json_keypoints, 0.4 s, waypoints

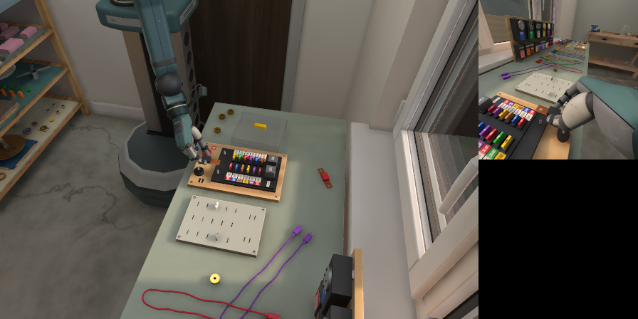R 548 406 792, 0 57 -82, 100 -1 0, 6, tips 16 32 124, 15 63 125, 7 44 64. Base. Camera 1208 660 1533, -66 -15 -73, -22 98 -1
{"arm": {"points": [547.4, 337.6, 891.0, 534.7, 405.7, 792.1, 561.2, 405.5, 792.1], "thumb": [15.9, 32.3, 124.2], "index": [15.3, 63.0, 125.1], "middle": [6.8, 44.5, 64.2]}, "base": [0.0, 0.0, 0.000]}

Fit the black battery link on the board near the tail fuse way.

{"arm": {"points": [546.8, 337.7, 884.0, 537.2, 405.8, 785.1, 557.2, 405.7, 785.1], "thumb": [16.7, 38.6, 122.5], "index": [16.4, 56.3, 123.4], "middle": [6.8, 44.5, 64.1]}}
